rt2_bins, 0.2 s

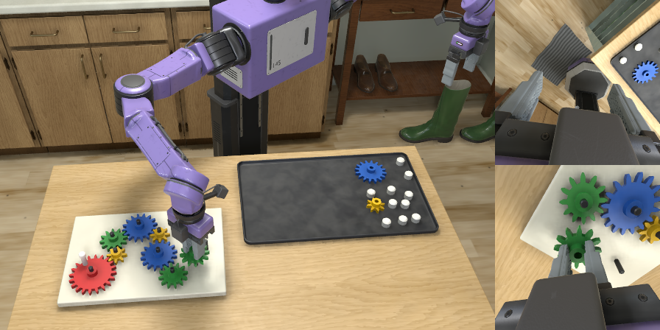R 447 -614 952, -1 0 -100, -98 -21 1, 22. L 556 211 1125, 0 0 -100, 0 -100 0, 94. Base. Camera 1094 -1007 1912, -55 48 -68, 66 75 -1

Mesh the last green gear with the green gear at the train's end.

0 128 128 124 128 128 128 254 128 128 128 128 128 128 0 128 128 128
